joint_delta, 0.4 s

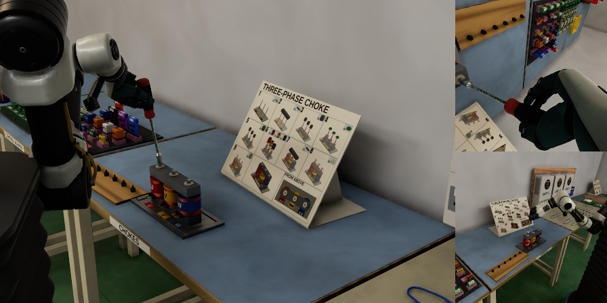R joints 23 -1 106 -17 -77 -69, 554 -321 276, 37 -76 -53, 77 57 -29, 23, tips 14 31 124, 23 70 124, 6 69 125, -10 43 56, -22 42 51. Torso joints 447. Base. Camera -828 -347 663, 93 -11 -35, -13 -99 -1

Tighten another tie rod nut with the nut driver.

R515461444382528588485t502524491i499491498m500485494r500500500l501499501 B500500500
